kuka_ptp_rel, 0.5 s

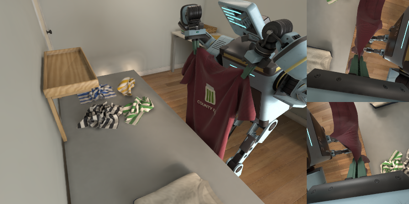R joints -18 126 82 115 139 -89 -21, 334 -184 1264, 1 32 -95, 100 -4 0, 3. L joints 131 46 -59 115 128 -104 -4, 332 160 1267, 0 -31 -95, -100 -2 0, 2. Torso joints 451. Base. Camera 1002 635 1611, -36 -75 -56, -90 43 0

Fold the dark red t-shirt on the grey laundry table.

R: PTP_REL {A1 -2.19, A2 -0.68, A3 -2.92, A4 5.46, A5 -3.81, A6 2.98, A7 -0.35}
R: GRIP(0.6)
L: PTP_REL {A1 -4.32, A2 0.67, A3 -1.78, A4 5.16, A5 -3.43, A6 1.28, A7 -0.39}
L: GRIP(0.0)
SET_torso({t1 1.2})
